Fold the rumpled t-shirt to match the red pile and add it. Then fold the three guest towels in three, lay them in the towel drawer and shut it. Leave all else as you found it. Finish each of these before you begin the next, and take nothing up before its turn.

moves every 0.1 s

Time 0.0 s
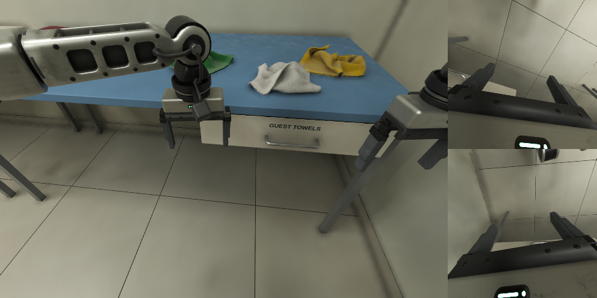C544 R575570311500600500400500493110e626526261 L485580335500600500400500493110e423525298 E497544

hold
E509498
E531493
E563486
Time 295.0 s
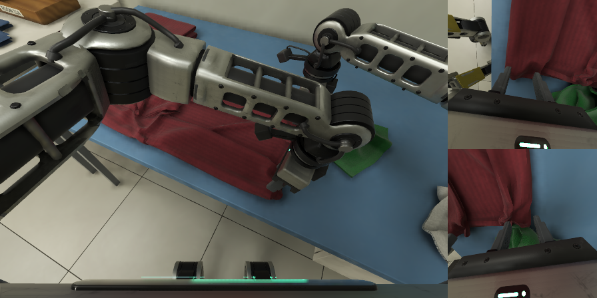C557 R550602345500600500542500591046e600548292 L529604299482598510550500587046e469535303 E500556

R499510498 L498508500498500497500
R497519496 L496516501497499494500
R497523495 L494518501496499493500
R498521496 L495517501496499494500
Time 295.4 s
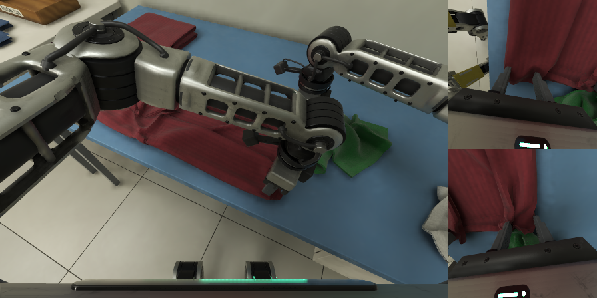C557 R549609343500600500542500591046e599551292 L528610300489599506549500587046e464539304 E500556

R499516498 L497514501
R499511500 L499510500499500499500
R500509499 L500507500
R500508499500500500490 L500507501500500500490
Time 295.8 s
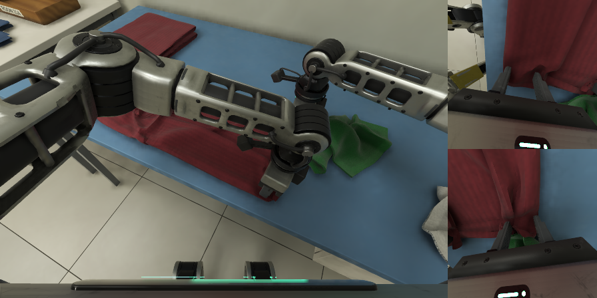C557 R549614343500600500542500591046e599553291 L527615300492600504548500588046e462542304 E500556

R500506499500500500490 L500505501500500500490
R500506498500500500490 L501504502500500500490
R500505498500501500494 L501504503500500500493
R500505497500501500490 L501504504500500500490
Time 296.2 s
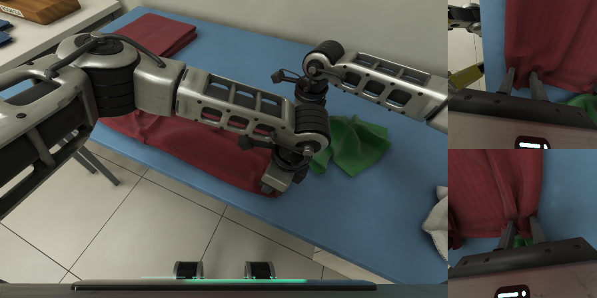C557 R549615342500600500542500591031e599554291 L528615301493600504549500587031e462542305 E500556

R500505497500500500490 L501504504500500500490
R500505497500500499490 L501504504500500500490
R500505498 L501504504
R500506497500500499491 L501504504500500500491
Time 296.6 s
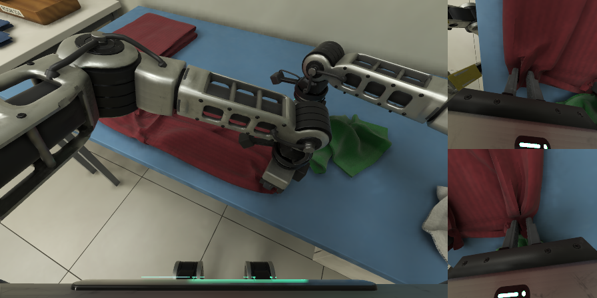C557 R548614341500600500542500591011e599554291 L528615302493600504549500587011e462542304 E500556

R500506496 L501504504
R500506496499500500496 L501504504500499501495
R500505497
R500505497 L500503502500500500500
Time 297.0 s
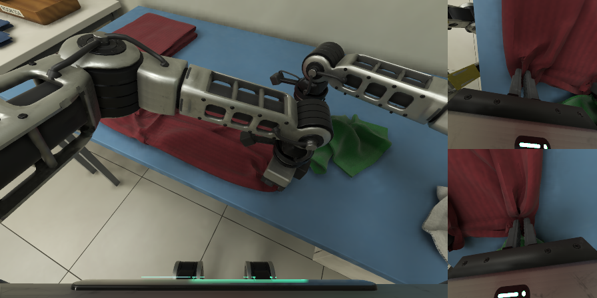C557 R548614341500600501542499591009e600554291 L529615303492600504548500588007e463542304 E500556

R500504497
L500502502
R500504498 L500502501
hold
hold
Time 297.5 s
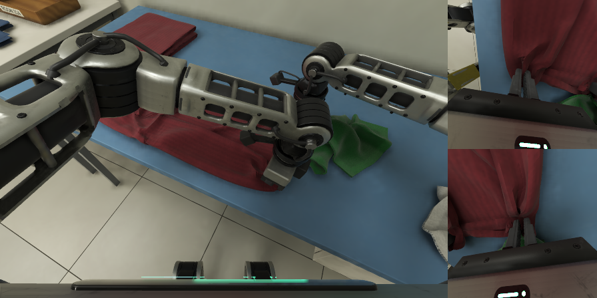C557 R548614340500600501542499591009e600554290 L529614303493600504548500588006e463542304 E500556

R500493499 L500492501
R500482499 L500481501
R499476500 L500476500
R499474500 L500475500
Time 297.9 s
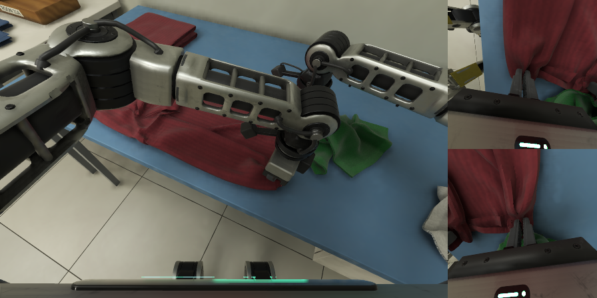C557 R547608340500600500542500591006e600551291 L529607303493600504548500588005e462538305 E500556

R499475500 L500475500
R500477501 L500477500
R500486501 L500486500
R500495500
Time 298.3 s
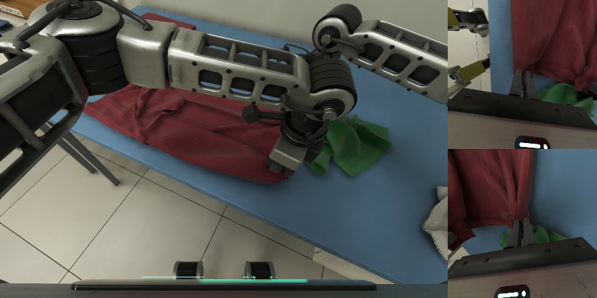C557 R547599340500600500542500591006e601548292 L529598303493600504548500588005e461533306 E500556

L500500500
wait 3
R500501500
R500501501
hold
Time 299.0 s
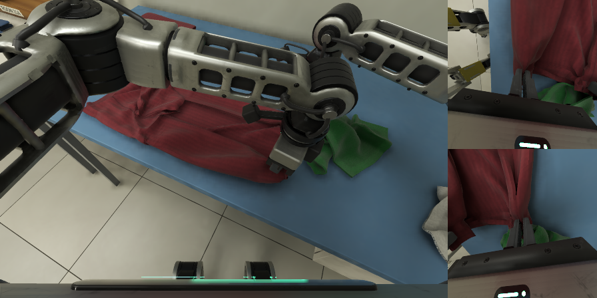C557 R547599340500600500542500591006e601548292 L529598303492600504548500588005e461533306 E500556

hold
hold
R499487500 L500486500
R499473500 L500473501500501500500
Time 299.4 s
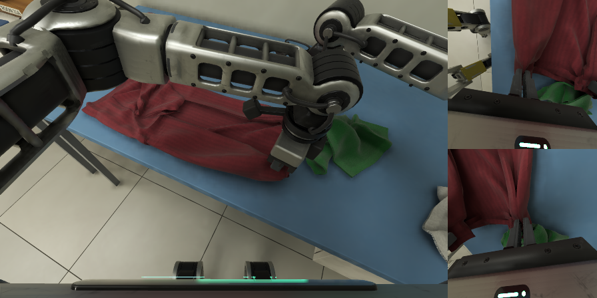C557 R547595340500600500542500591006e601547292 L529594303493600504548500587005e461532305 E500556

R500468500500501500500 L500469501
R501470501 L500470501500501500500
R500470501 L500469501
R499469500 L500469500500501500500
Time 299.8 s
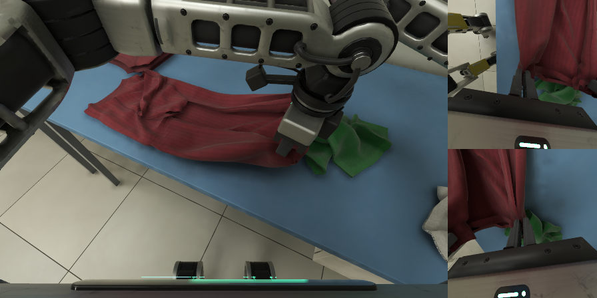C557 R547581340500600500543500590006e601541294 L529580304493600504550500587005e461525306 E500556

R499469500500501500500e500478504 L500470500500502500500
R500470501e500470504 L500470501
R500470501e501472502 L500469501500501501500
R500470501e499474502 L500470501500501501500e501477496
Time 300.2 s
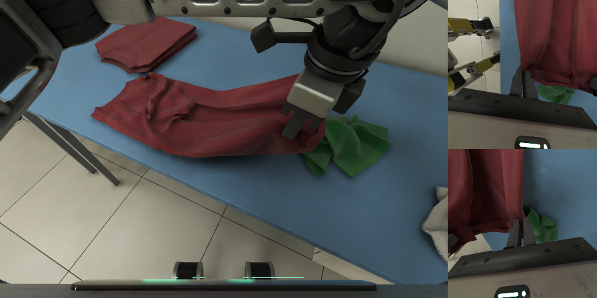C557 R547567341500600500544500590006e601530295 L529567304492600505552500586005e461518305 E500556

R500469501e498472501 L500470501500501500500e500473495
R499468500500501500500e498470500 L500469501500501500500e499470493
R499469500e497474499 L500469501500501500500e500470491
R500470501e496474498 L500469500500501500500e500475492
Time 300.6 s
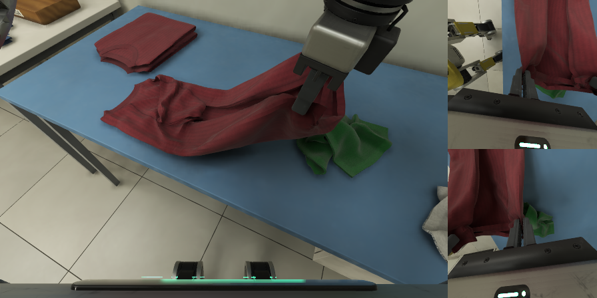C557 R547555341500600500544500590006e600518295 L529554304493600505553500585005e461505302 E500556

R500470501e495471497 L500470500499501500500e500475491
R500471501500501500500e495476497 L500472501500501500500e500477490
R500482500e497488499 L500483501500501500500e501488494
hold
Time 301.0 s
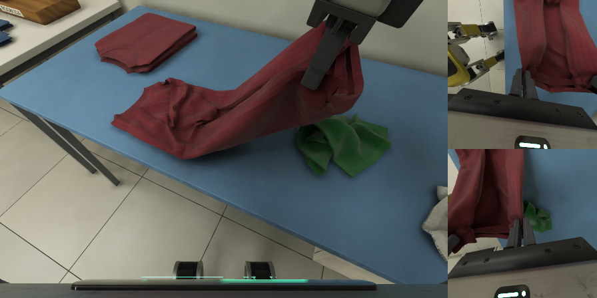C557 R547543341500600500545500589006e598509294 L529543304493600504554500584005e461496299 E500556

hold
hold
hold
hold
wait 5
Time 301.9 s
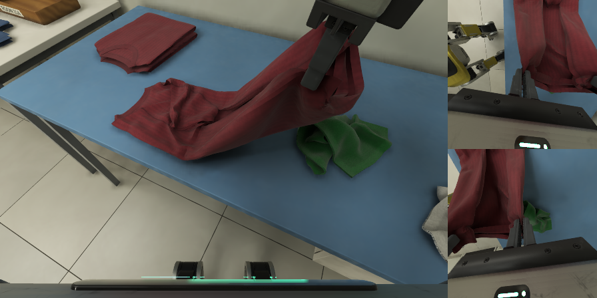C557 R547544341500600500545500589006e598509294 L529543304493600504554500584005e461496299 E500556

R511499495500501500500e509493491 L512498495500502499500
R523497489500502500500e518492483 L523497489499504498500
R528496486500502500500 L528497486499504498500
R524498489500502500500 L523498489499504498500
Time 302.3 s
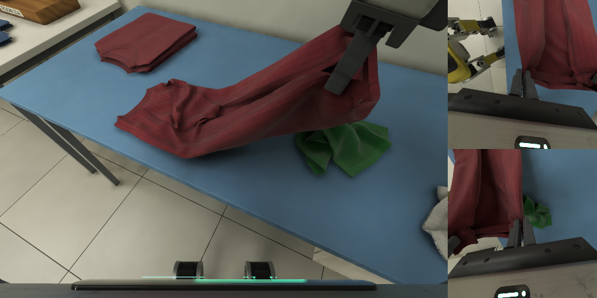C557 R555543338500600500547500588006e604507289 L537542301495600503558500581005e468496297 E500556

R504499499 L504499499499501499500
R485500508 L486500508499498499500
R476501512500499499500 L476501512499497498500
R476501512 L476502512499497498500
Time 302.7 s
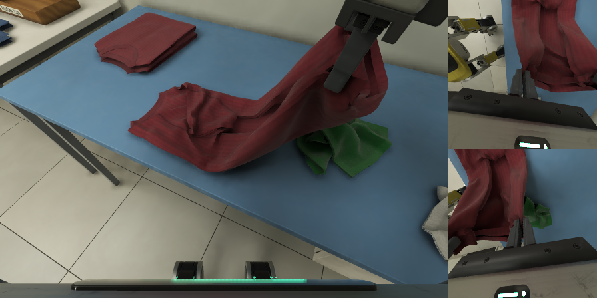C557 R551543339500600500547500588006e602506291 L534542302497600502557500582005e464497298 E500556

R477501511500499500500 L477501511499497499500
R477501511 L477501511499497499500
R476501512500499500500 L477501512499497499500
R476501512 L477501512499497500500
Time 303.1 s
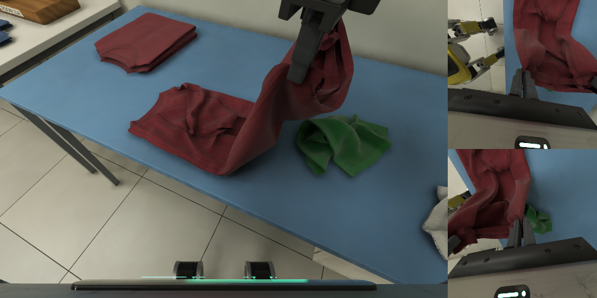C557 R541543344500600500546500589006e592505297 L523543307499600501553500585005e452498301 E500556

R476502512500499500500 L477501511499497500500
R477502511 L477502511500497499500
R477503511500499500500 L477504511500497499500
R478505511500499499500 L478505511499497499500
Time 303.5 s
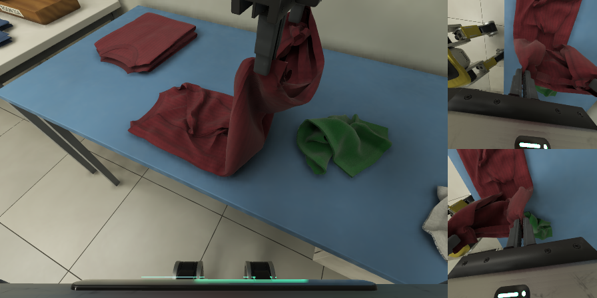C557 R530544349501600499545500589006e581505302 L513544312501600500549500587005e442499302 E500556

R478506511500499498500 L478506511498498498500
R478506511499499498500 L478506511499498498500
R478506511499499498500 L478505511499498498500
R479506511499499498500 L478506511499498498500
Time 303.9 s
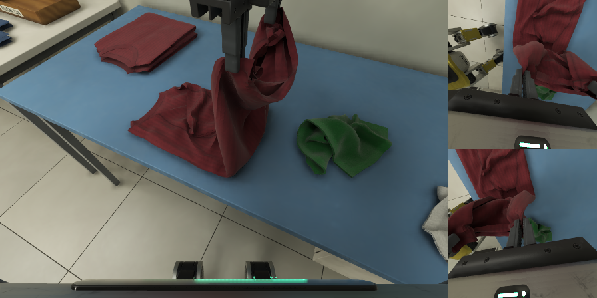C557 R522547353503600498544500590006e568506305 L504546316503600498547500588005e431503301 E500556

R478506511500499498500 L478506511499498498500
R477506511500499498500 L478506511499497499500
R478506511499499498500 L478506511499497499500
R480506510499499498500 L480506510499498498500
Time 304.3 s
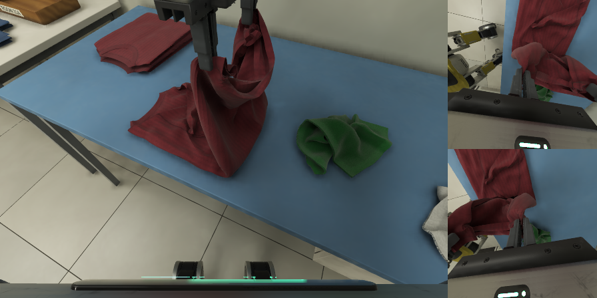C557 R512549358507600497543500590006e552508306 L494549321506600497543500590005e422506300 E500556

R488503506 L488503506
R496500502 L496501501
hold
hold
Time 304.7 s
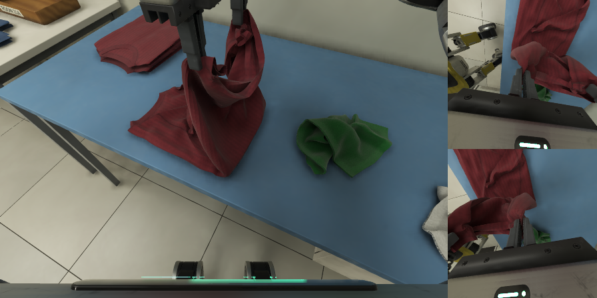C557 R507550360508600496542500591006e545509306 L490550323508600496542500591005e419507299 E500556

hold
R500500500
hold
hold
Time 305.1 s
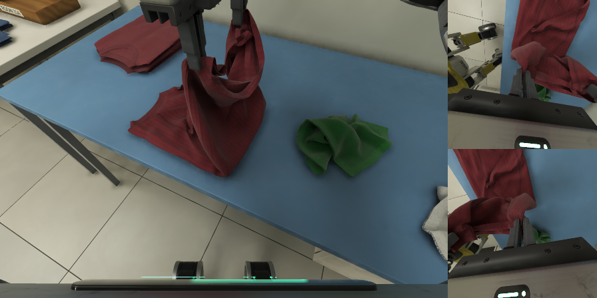C557 R507550360508600496542500591006e546509306 L490550323508600496542500591005e419507299 E500556

hold
hold
hold
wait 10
R501500500 L501499501 B500500501
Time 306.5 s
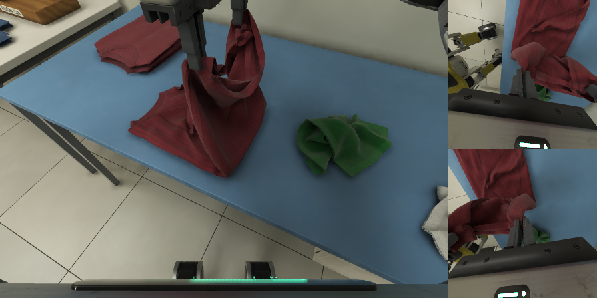C557 R507550360508600496542500591006e546509306 L490550323508600496542500591005e419507299 E500556

R502500500 B500500503
R502500500 L502500500 B500500505
R503500499500501500500 L502500500500501500500 B500500507
R505500499 L503500500 B500500509
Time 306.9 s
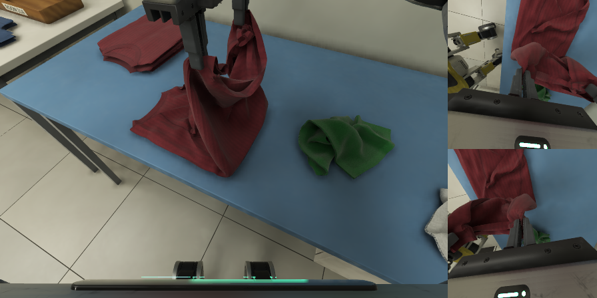C557 R508551360508600496542500591006e547509306 L490550323508600496543500590005e420507299 E500556

R507499500500502500500 L505500500500501500500 B500500510
R508499500 L506500501500502500500 B500500511
R509500499500502500500 L507500501500502500500 B500500513
R511500499500502500500 L508500500500502500500 B500500515
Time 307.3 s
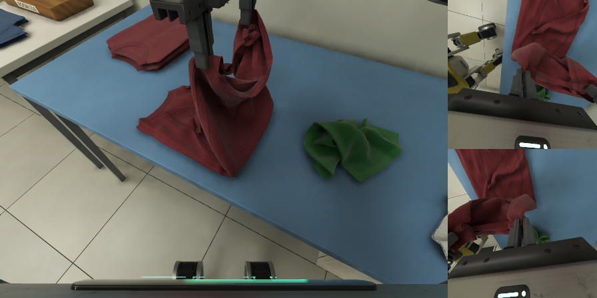C557 R512550360508600496545500589006e552508307 L493550324508600496545500589005e422507300 E500556

R512500499500502500500 L509500500500503500500 B500500516
R514500498500503500500 L510500501500503500500 B500500517
R515500498500504500500 L511500501500503500500 B500500519
R516500498500503500500 L512500500500503500500 B500500520
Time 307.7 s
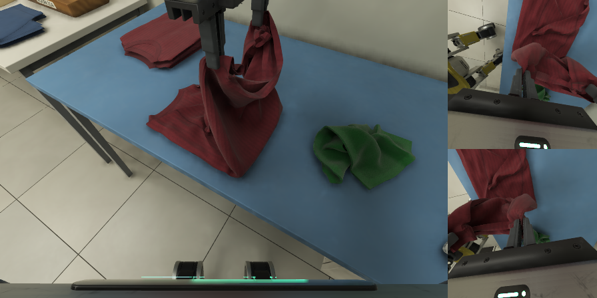C557 R518550360508600496549500587006e558508307 L497550324507600495549500587005e426507302 E500556

R517500497500503500500 L513500500500503500500 B500500520
R519499497500504500500 L514500500500504500500 B500500521
R520499497500504500500 L515500500500504500500 B500500522
R519500496500504500500 L515500499500504500500 B500500523
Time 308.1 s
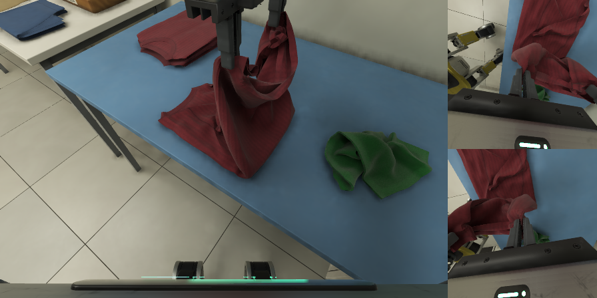C557 R526550358507600496554500584006e567508306 L504550324507600495554501584005e432507303 E500556

R520500495500505500500 L515500499500504500500 B500500523
R521500495500505500500e520497495 L516499499500505499500 B500500523
R522500495499504500500e520497493 L516499498500505499500 B500500524
R522500494499504500500 L516500498501504500500 B500500524
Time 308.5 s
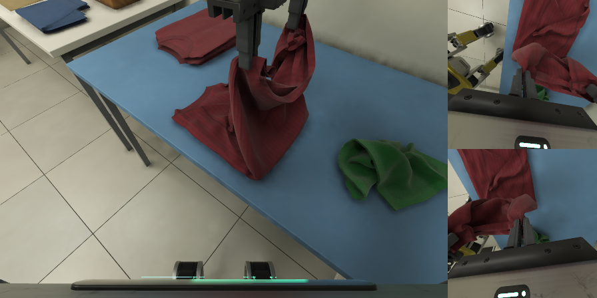C557 R535550356507600495559500580006e576507304 L511550324507600494560500580005e439507304 E500556

R521500494500505500500 L516500498501504500500 B500500524
R522500493500505500500 L517500498500505500500 B500500523
R522500493500505500500 L517500497500505500500 B500500523
R521500493500505500500 L517500497500505500500 B500500522
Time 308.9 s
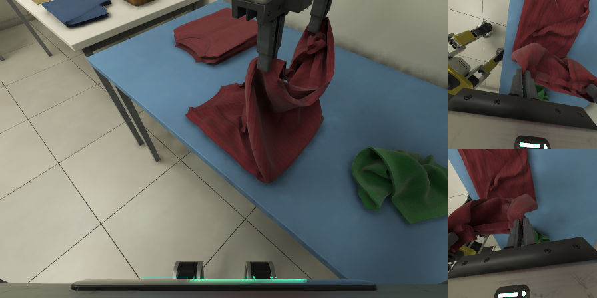C557 R545551353506600494565500576006e586508301 L518550323506600494565500576005e446507304 E500556

R520499492500504500500 L516499497500504500500 B500500522
R520499492500504500500 L515500497500504500500 B500500521
R519500492500504500500 L514500496500504500500 B500500520
R519501492499504499500 L514500496500504500500 B500500519
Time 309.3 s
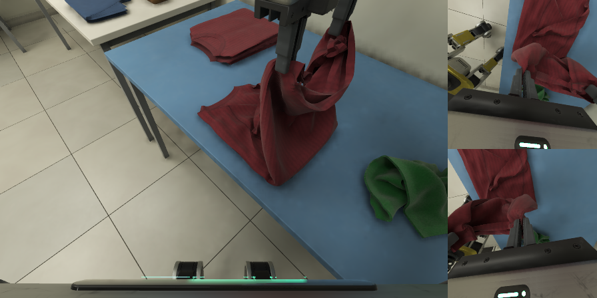C557 R554550350506600494570500571006e594508297 L525550321506600494570500571005e454507304 E500556

R518500492499504499500 L514500496500504500500 B500500519
R517500492500504500500 L513500496500504500500 B500500518
R516500492500504500500 L512500497500504500500 B500500516
R515500493500504500500 L512500497500503499500 B500500514
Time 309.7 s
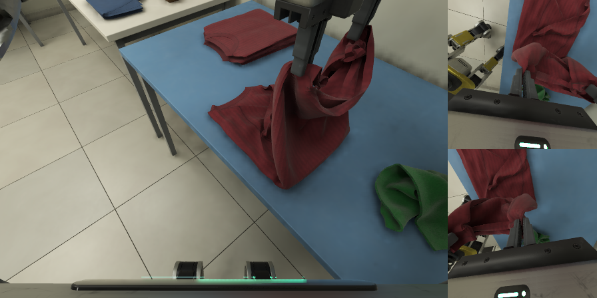C557 R562550347506600493575500567006e600509293 L531550320505600493575501567005e460507303 E500556

R514500493500503500500 L512500496501503499500 B500500512
R512499493500503500500 L510500496501503500500 B500500511
R510499494 L509500497500503500500 B500500510
R509500495500502500500 L507500498 B500500508
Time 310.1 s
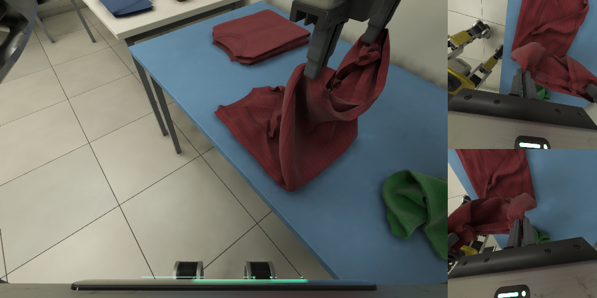C557 R567550344506600493577500563006e604509289 L536550318506600493578500563005e464507302 E500556

R508500496500502500500 L506500498500502500500 B500500506
R507500496500502500500 L505500497 B500500505
R506500497 L504500498500501500500
R504500497500501500500 L503500499500501500500 B500500501
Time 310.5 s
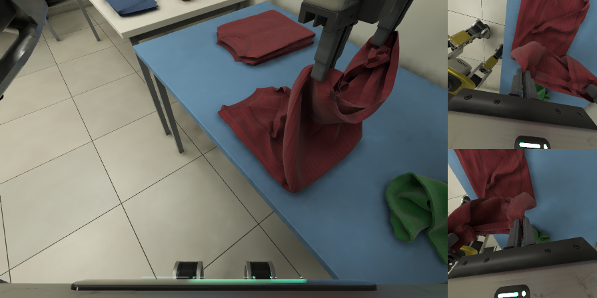C557 R571550342505600493579500561006e607510287 L538550317506600493579500561005e466507301 E500556

R503500496 L503500498 B501500501
R503500495 L503500496500501500500 B503500502
R503500495 L502500495 B505500502
R502500493500501500500 L501500493 B506500503
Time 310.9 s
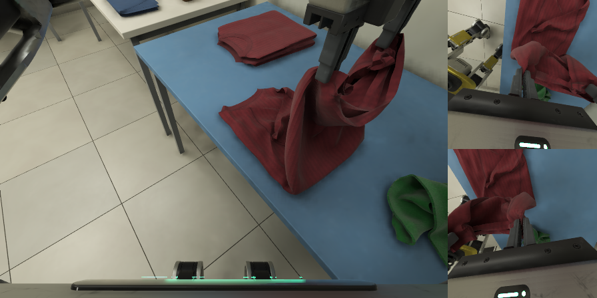C557 R572550340505600493579500561006e609510285 L539550316505600493580500560005e467507301 E500556

R502500491 L501499491 B508500504
R502500489 L502499490500501500500 B509500505
R503500488499501500500 L503500489 B511500505
R504500486 L503500486 B512500506
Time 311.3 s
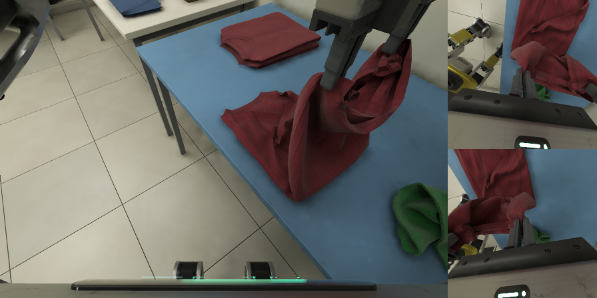C557 R573551335505600493580500560006e612511282 L540550311505600493580500559005e467506301 E500556

R504500484500501500500 L503500485500501500500 B513500507
R504499483e510498486 L503500485 B514500507
R505499482500501500500 L504500484499502500500 B515500507
R505500481500502500500 L504500483 B516500508
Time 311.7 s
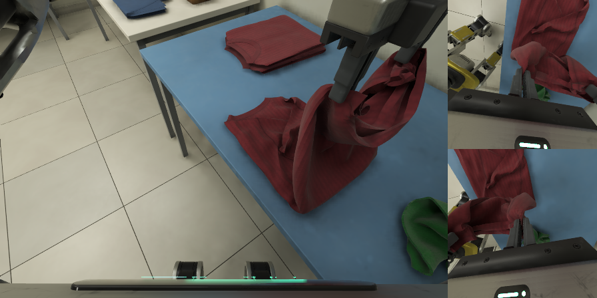C557 R575550328505600493581500558006e617511277 L542550305505600493581500558005e468506301 E500556

R505500481 L504500482500501500500 B516500508
R505500481499501500500 L504500482500501500500 B516500508
R505500480499502500500 L504500482500502500500 B515501508
R505500481 L504500483500502500500 B515501508
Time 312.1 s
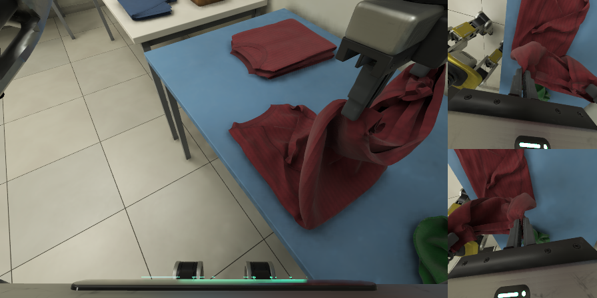C557 R578551319505600493583500556006e621513270 L544550296505600493583500556005e469505300 E500556

R505500482500501500500 L504500483 B514500507
R506500483500502500500 L505500484500502500500 B514500507
R506500483 L505500485 B513500507
R504499485500501500500 L503499487500501500500 B512500506
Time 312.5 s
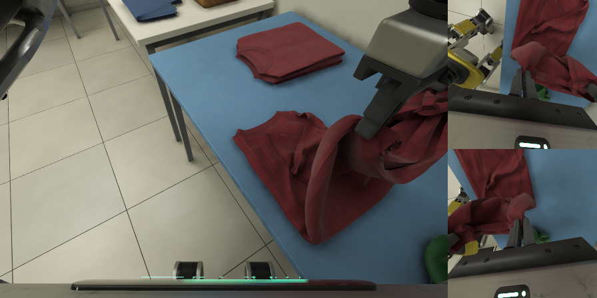C557 R580551311505600493584500554006e624515264 L546550289505600493584500554005e472504299 E500556

R504500486 L502499488500501500500 B510500505
R504500487499501500500 L503500489 B509500504
R503500490 L502500491500501500500 B507500504
R502500493500501500500 L501500493 B505500503
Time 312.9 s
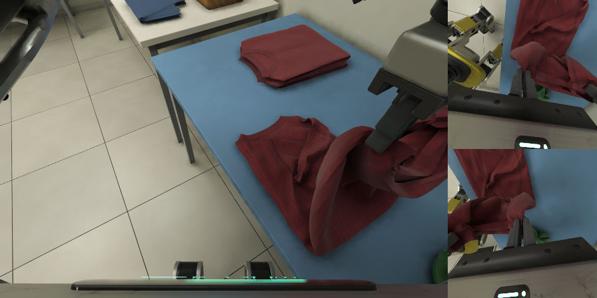C557 R582551306505600492585500553006e626516260 L547550285505600493585500553005e473503298 E500556

R502500494 L501500495500501500500 B504500502
R502499496500501500500 L502500497
R501500498 L501500499
R501500499
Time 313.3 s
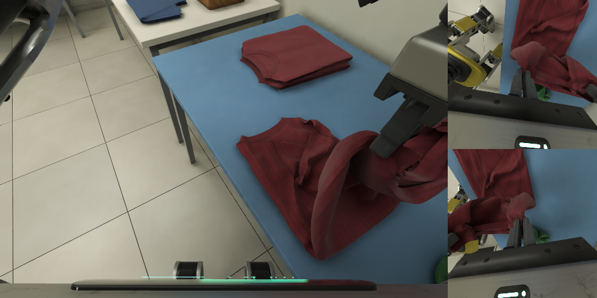C557 R583551304505600492585500552006e627517258 L548550283505600493585500552005e474503297 E500556

L500500499500501500500
R500500500
hold
hold
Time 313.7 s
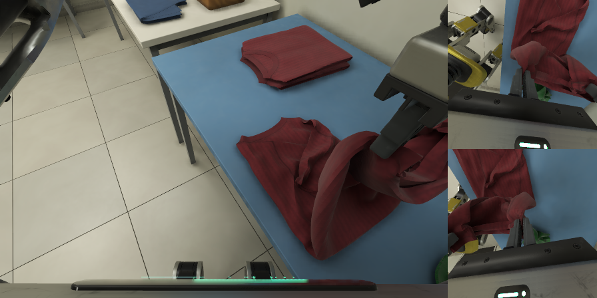C557 R583551304505600492585500552006e627517258 L548550283505600493586500551005e474503297 E500556

hold
hold
hold
R500505510497500498500 L491505505497500498500
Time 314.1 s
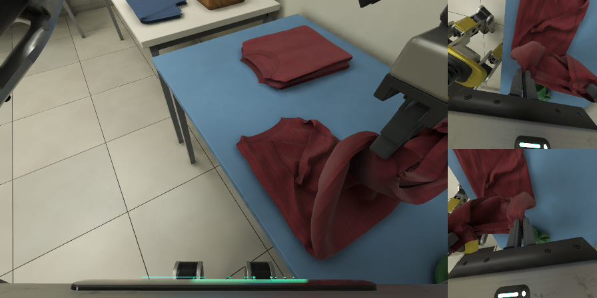C557 R583551305505600492585500552006e627517258 L547551283505600492586500551005e474503298 E500556

R499511521495500497500 L483511511494500496500
R498513526494500496500 L480513515492499496500
R499512525494500496500 L480512514492500496500
R499512523494500497500e486493525 L481512512493500496500
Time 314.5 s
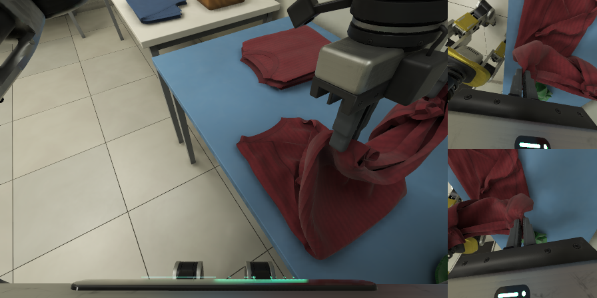C557 R582556315511598482585500552006e622515269 L538556289512597481586500552005e462510304 E500556

R499512524494499496500e484489524 L480512513493499496500
R499511525494499496500e482487524 L480512513493499496500
R499512524494500496500e481489523 L481512513493500496500
R497515521495500496500e480492523 L483514514492500496500
